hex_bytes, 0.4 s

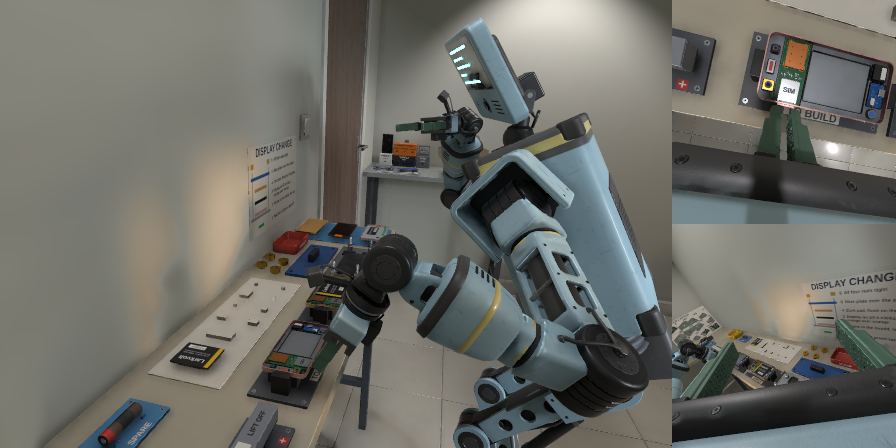R 220 90 1216, -88 7 -46, -45 11 88, 110. L -7 414 578, -45 88 11, 24 0 97, 8. Base. Camera 459, 1 30 95, 100 -4 0

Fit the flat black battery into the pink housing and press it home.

80080080080080080000098980079A91A8276088F4800800800
